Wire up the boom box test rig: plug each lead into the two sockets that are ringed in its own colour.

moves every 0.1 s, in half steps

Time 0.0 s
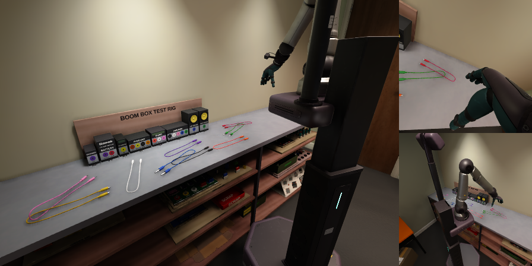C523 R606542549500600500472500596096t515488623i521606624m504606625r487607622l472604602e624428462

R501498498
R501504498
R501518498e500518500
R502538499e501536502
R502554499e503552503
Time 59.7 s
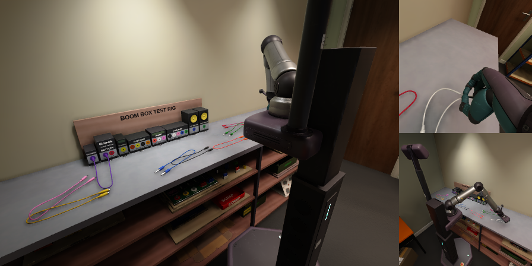C523 R628606584480594527581500559000t518538607i519551609m507545563r490543556l478542550e590490502

R558572538
R556566538
R556562538
R556556538
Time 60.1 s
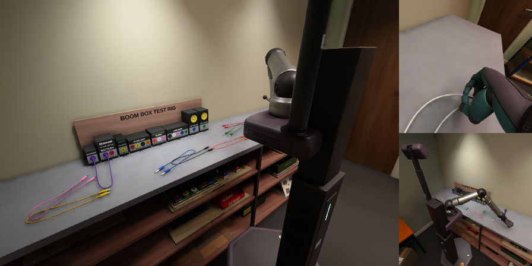C523 R637618591480594527581500559000t518538607i519551609m507545563r490543556l478542550e598505507

R554554537
R546544531
R535534524
R522518512
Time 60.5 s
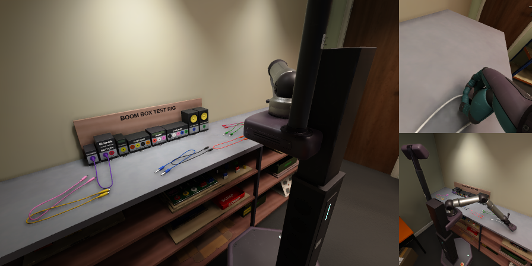C523 R645627597480594527581500559000t518538607i519551609m507545563r490543556l478542550e603518508

Rt501508495i502491494
Rt500505497i501494496
hold
R499498498
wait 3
R497496497
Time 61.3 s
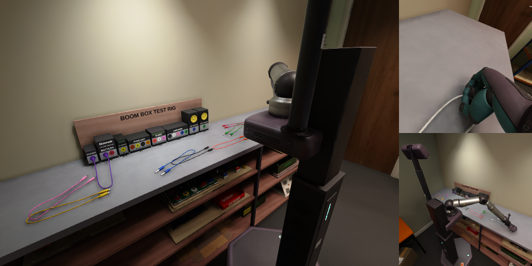C523 R647628598480594528581500559000t518538607i519551609m507545563r490543556l478542550e604520509

hold
hold
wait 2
Rt500504498i501496497m500500501r500500501l500500501
Rt500497499i500505498m500498503r500499502
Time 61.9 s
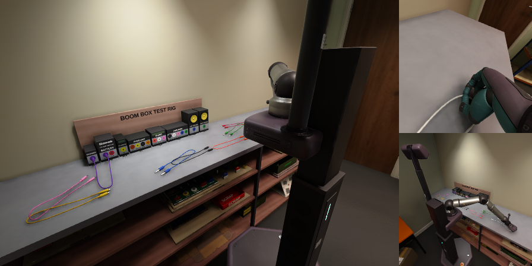C523 R646628598480594528581500559000t518538607i519551608m507545563r490543556l478542551e604520509

Rt499490501i498515499m500498509r500498505l501497505
Rt500486502i498518500m500499506r500497508l501497508
Rm499500506
Rt500495500m499501505r500499505
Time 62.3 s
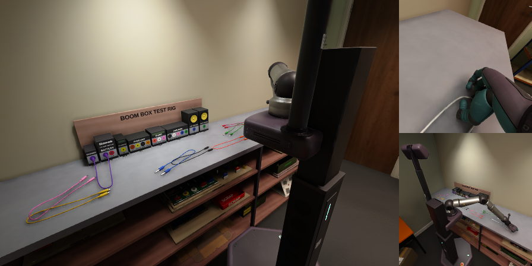C523 R646628598480594528581500558016t517525608i517569608m506543571r490540564l479539559e604520509

Rt500499499
Rm500500502
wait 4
R499494496
R499486496
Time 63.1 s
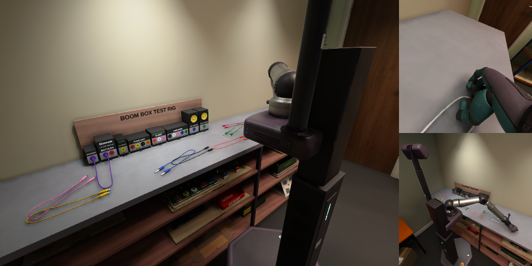C523 R646628597480594528581500558017t517525607i517569608m506543574r490540566l479539559e604520509

R501470498
R501448498
R501426498
R499408498
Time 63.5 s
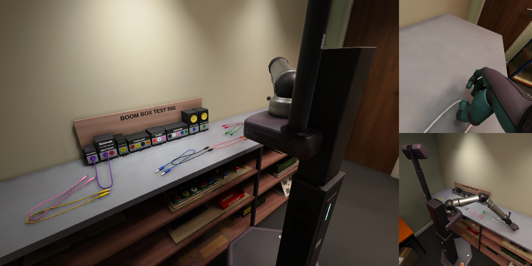C523 R646619598480594528581500558017t517525607i517569608m506543574r490540566l479539559e603514508

R499416498
R499444498
hold
hold
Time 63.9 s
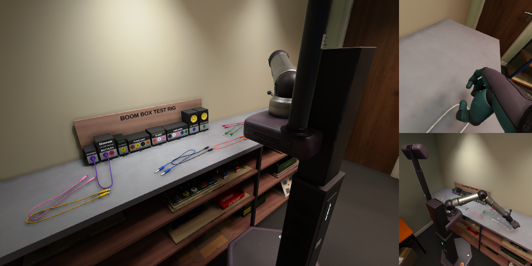C523 R646610598480594528581500558017t517525607i517569608m506543574r490540566l479539559e602506506

hold
R477492494500490500500t500505500i500495500
R449486490500478500500t500503499i500497499
R408478488500462500500t500504500i500496500
R378470484500450500500t500502499i501497499
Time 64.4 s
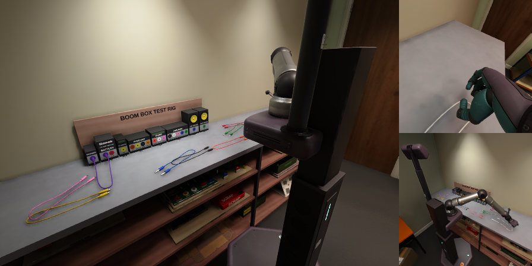C523 R639609596478594525575500566012t517528606i517566608m506543574r490540566l479539559e605501504

R358466482500440500500t500501500i500498500
R349466482502436501500t500501499i501497499
R345472483501434502500t500499500i499500500
R345480483501434502500
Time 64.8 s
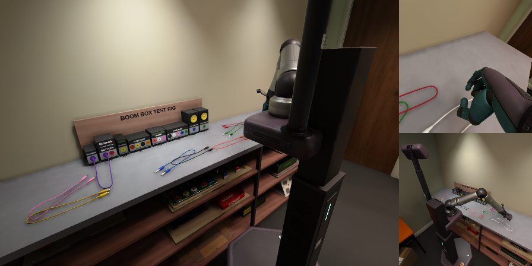C523 R615604593470594516547500588009t517530606i518564607m506543574r490540566l479539559e614493498

R345492483499434502500t500500501i500501501
R346504481500434500500
R346516481500434500500
R348524482501436502500
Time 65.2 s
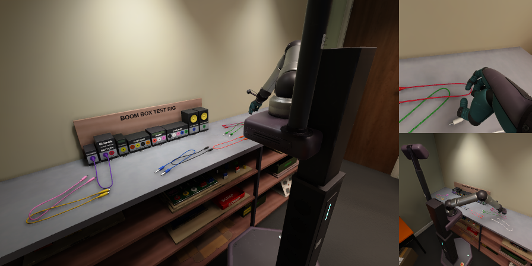C523 R588604591467594503511500599010t517530607i518565608m506543574r490540566l479539559e619497497

R348530482499436502500
R351538483499438502500
R365550484499444502500
R390562485501454502500
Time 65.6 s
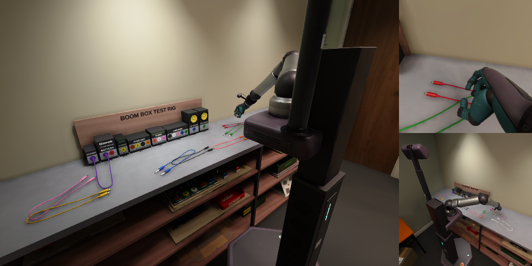C523 R563611588467594491475501597009t517530607i518565608m506543574r490540566l479539559e618509502

R430564489502472501500
R467556493502486501500
R490534497
R499516498
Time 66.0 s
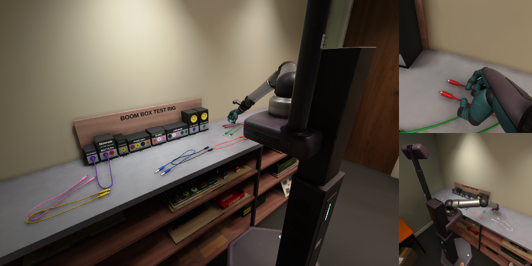C523 R555621586468594487462500593009t517530607i518565608m506543574r490540566l479539559e616520505

hold
hold
hold
R479506486500498500500
R461516475
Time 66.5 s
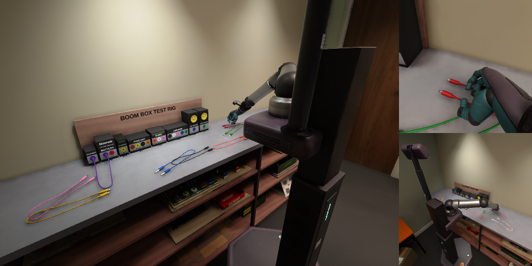C523 R554621586468594487462500593009t517530607i518565608m506543574r490540566l479539559e616521505

R451526468500496500500
R456532472500496500500
R470536481
R484536490
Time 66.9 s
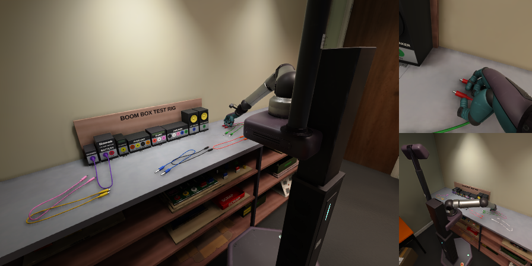C523 R547627582469594486460500592009t517530607i518565608m506543574r490540566l479539559e612523506

R495524497
hold
R501502498
hold
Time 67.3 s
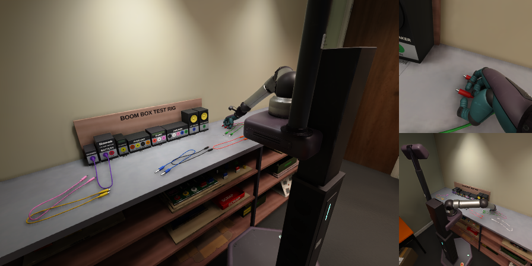C523 R546629582468594486460500592009t518530606i518565608m506543574r490540566l479539559e612526507

hold
Rt500505500i500495500
hold
Ri500495500
Ri500495500
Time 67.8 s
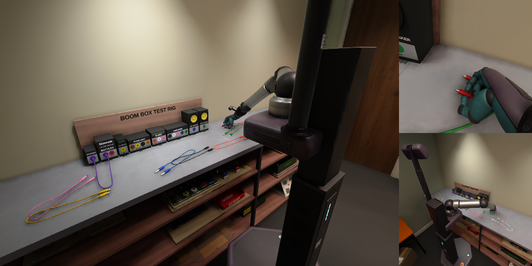C523 R546629582469594487460500592003t518534606i518560608m506543574r490540566l479539559e612526507

Ri500495500
Rt499499500i500497500
Rt499499499i500499499
Rt500502498i501497498m500500498r500501498l500501498
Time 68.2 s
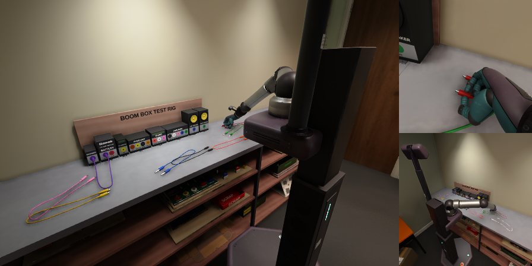C523 R546630582468594487460500592002t518533606i518558608m506543574r490540566l479539559e612526507

Rt501505497i501495497m500500497r500500497l501500497
Rm500500497l501501497
Rt501505498i501495498m500500497r500500497l501501498
Rt500505499m500500497r500500497l501501498
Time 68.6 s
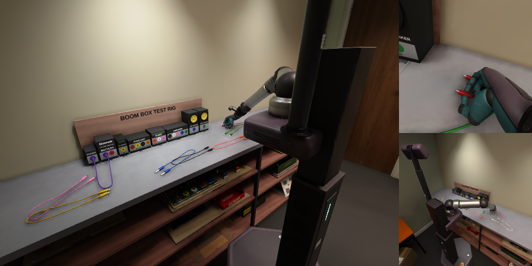C523 R546630582469594487460500592000t518535605i519557607m506543570r490540562l479540556e612526507

Rm500500497l500500498
Ri500494498m500500497r500500497l500500498
Rm500500497l500500498
hold
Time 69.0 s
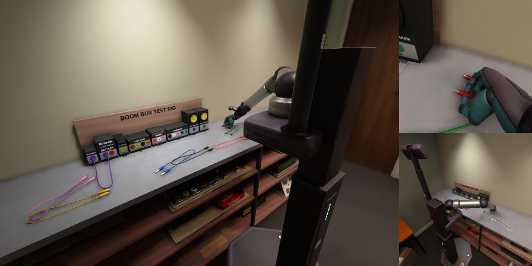C523 R546630582468594487460500592000t518535606i519557607m506543566r490540559l479540553e612526507

R501498498t501508496i502492496m500501498r500501498l500501498
R501490498t502517490i503484490r500502499l500501499
R499476496t504525482i506477482
R494454492500502500500t503523485i504479485m500501498r499501499l500501499
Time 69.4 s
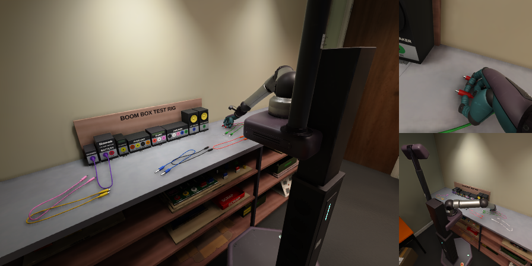C523 R546628582469594487460500592000t518536605i519556607m506544565r490542558l478541552e612525506

R486434484498506499500t502519489i503483489m500501497r499501498l500501498
R459422460496516501500t502514492i503487492
R434414437495528503500t502512493i503488493r500501498
R413414414493538502500r500501499
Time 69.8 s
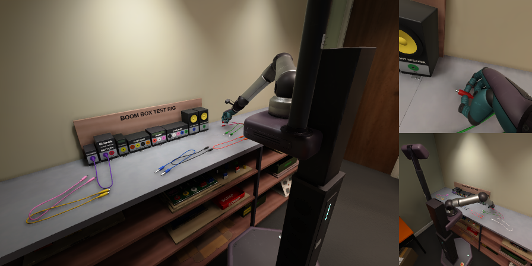C523 R539615575466593488470501595000t518536605i519556607m506545562r490543555l478542550e607509506

R409414407493542504500t502514492i503487492
R408414405493544504500t502517490i503484490m500500501l500500501
R408414405493544504500t502519488i504482488
R407414407493544504500t503522486i505480486
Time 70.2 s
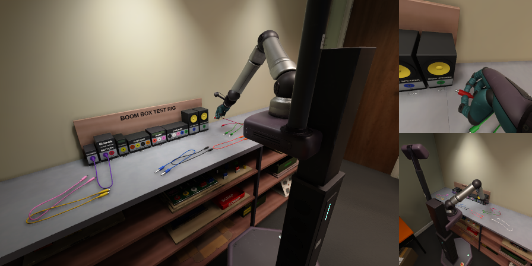C523 R523601559461592493495505600000t518536605i519556607m506545563r490543555l478542551e584483499

R409418409493542504500t504525482i505477481
R415426417495538505500t504526481i506476481
R423436425495534503500
R431444434497530503500
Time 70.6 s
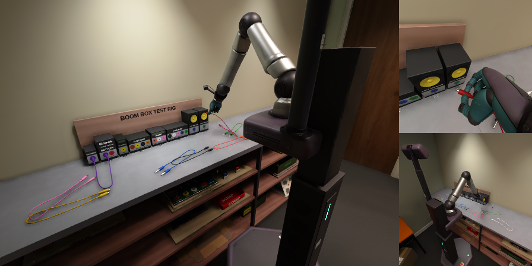C523 R509589546458591499517509598000t518536605i519556607m506545563r490543555l478542551e556468480

R438450440497528503500
R444458446497524503500t504525482i506476481
R447462450497522503500
R448464453497520503500
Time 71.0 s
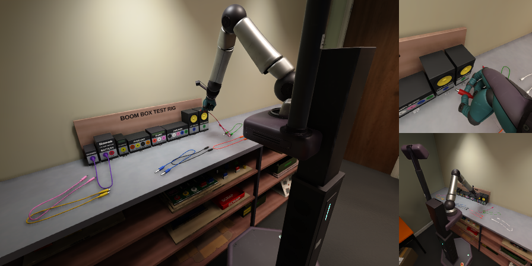C523 R499582537456590504531511594000t519536605i519556607m506545563r490543555l478542551e534465458

R443460449499522504500t503521486i505479485m500501498r500501499l500500499
R435456443499526504500t502517489i504483488r500501498l500501498e389572321
R426452437499528504500t501513493i503487492m500501498e406586319
R416450426498534506500t501514492i503486491r499500500l501500500
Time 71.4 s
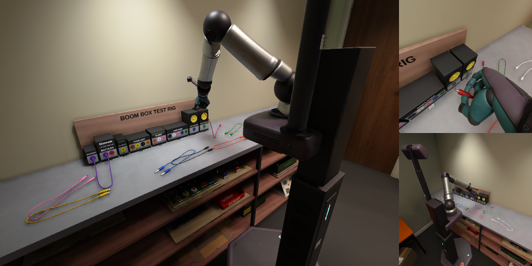C523 R488576528455589509544513589000t518536606i519556607m506546561r490544554l477543549e515475429

R403448416500540508500t502517489i504483488m500499501r500500501
R391448406500544508500t503520486i505481486l501499501
R383450402500544508500t503523485i505479484m500499502
R383456402500546508500t504525482i506477481r500500501
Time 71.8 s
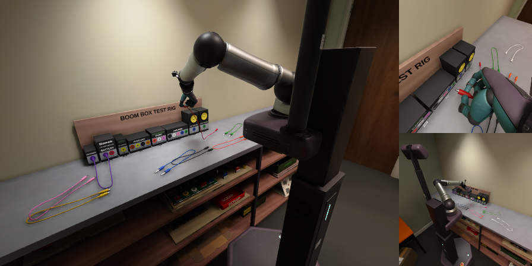C523 R469567513455587520564516575000t518536605i519556607m506545562r490544555l478542550e506494402

R385460405499546510500t504526481i506476480l500500501
R399466415500540508500e491566462
R419472432498532506500e492548483
R451482458499520504500
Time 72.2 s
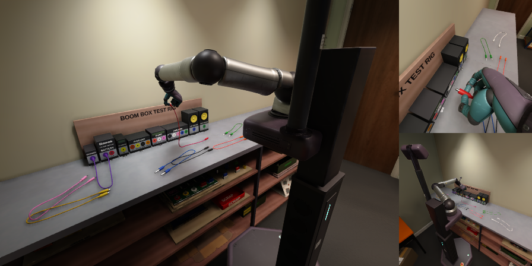C523 R452562500457585530578519559000t519537605i519556607m506545562r490544556l478542551e505507393

R479490480
Rt503525482i506476481
Rt502521486i505479485m500500499r500500499l500500499
Rt502517489i504483488m500501498r500501498l500501498
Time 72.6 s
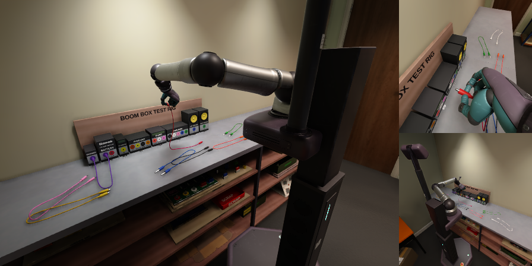C523 R451561498457585531580519557000t519536605i519556607m506545562r490544555l477542550e504508393

Rt501513493i503486492
Rt501511494i502488493r500500499l501500500
Rm500499501
R506498502
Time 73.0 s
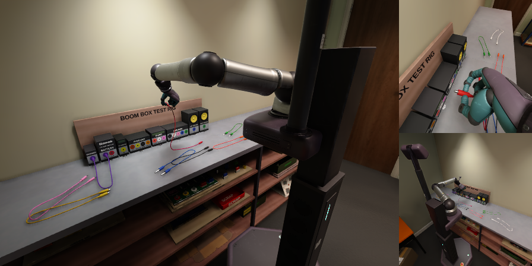C523 R451561498457585531579520557000t518535606i523556608m506546561r490544554l478543550e504508393

Rt502513493i499488492r500500501l500499501
hold
hold
hold
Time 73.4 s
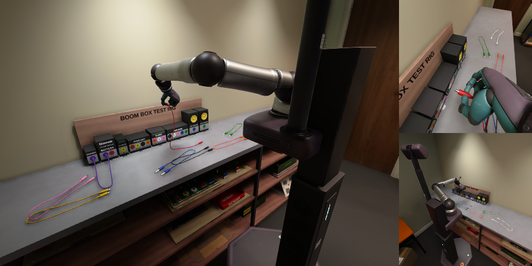C523 R451561498457585531579520557000t518536606i519556607m506545562r490544555l478542550e504508393

B500503500
B500511500
B500521500
B500531500
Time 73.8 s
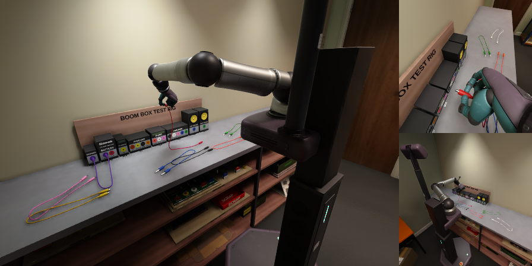C523 R447561495457585530579520557000t518536606i519556607m506545562r490544555l478542550e501508391

B500539500
B500546500
B500552500
B500557499
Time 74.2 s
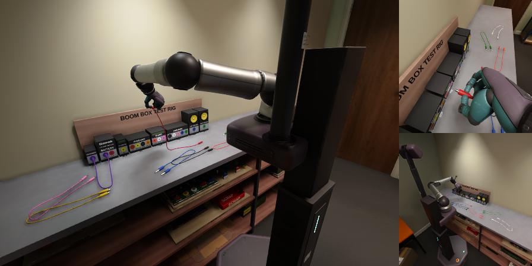C523 R430561484457585531579520557000t518536606i519556607m506545562r490544555l478542550e486508380

B500560499
B500562500
B500562500
B500560500
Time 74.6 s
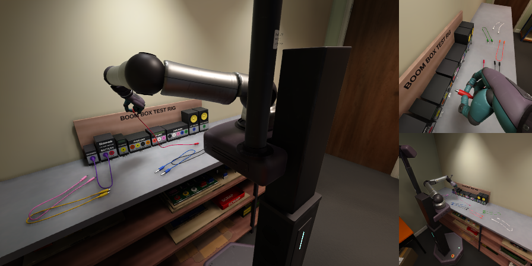C523 R409561469457585531580520557000t518536606i519556607m506545562r490544555l478542550e465508365

B500556500
B500551500
B500545500
B500537500
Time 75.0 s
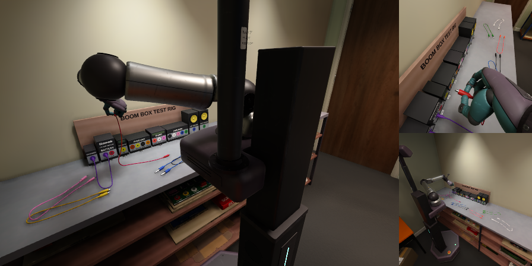C523 R392561457457585531580520557000t518536606i519556607m506545562r490544555l478542550e448508352

B500529500
B500519500
B500510500
hold
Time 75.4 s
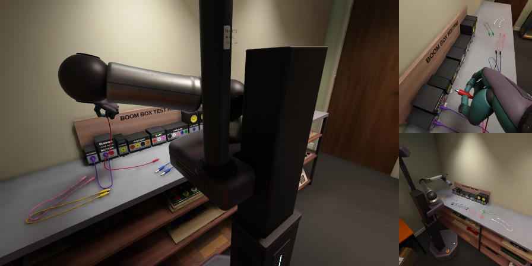C523 R387561452457585531580520557000t518536606i519556607m506545562r490544555l478542550e440508347

hold
hold
hold
hold
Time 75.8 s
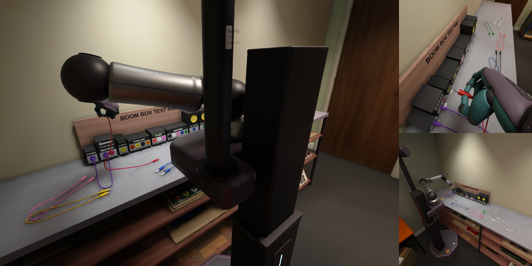C523 R387561453457585531580520557000t518536606i519556607m506545562r490544555l478542550e440508347

R502520501496500501500
R503544503493498504500
R503584505486498507500
R503614505479496509500
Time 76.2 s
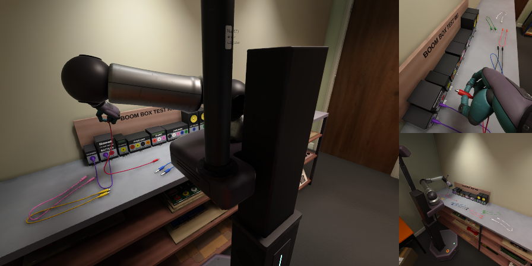C523 R387570453455585526579524557000t518536606i519556607m506545562r490544555l478542550e440509348

R502634507476496512500e481524540
R500640506474496512500t503514492i503487492m500500501e479530548
R502642507476496512500t503517490i503485490e480532551
R500640506476494512500t503520488i504482488e479532561
